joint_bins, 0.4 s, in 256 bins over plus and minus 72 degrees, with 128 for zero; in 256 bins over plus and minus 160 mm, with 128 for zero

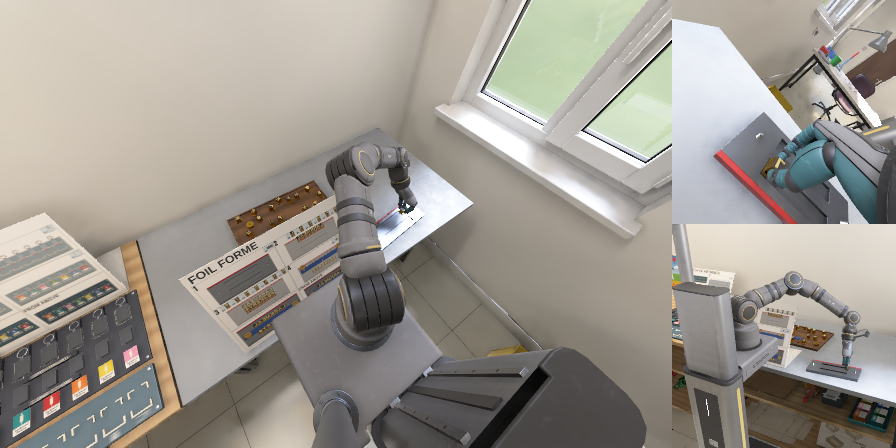R joints 22 71 -45 74 19 66 115, 291 -392 36, 10 2 -99, -99 -9 -10, 5, tips 12 27 105, 13 53 105, 5 37 57. Torso joints 588. Base. Head -34 58. Camera -3 118 767, 44 -30 -84, -57 -82 0

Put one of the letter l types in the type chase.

129 136 127 116 125 137 133 0 128 128 128 128 128 128 128 128 128 128 128 128 128 128 128
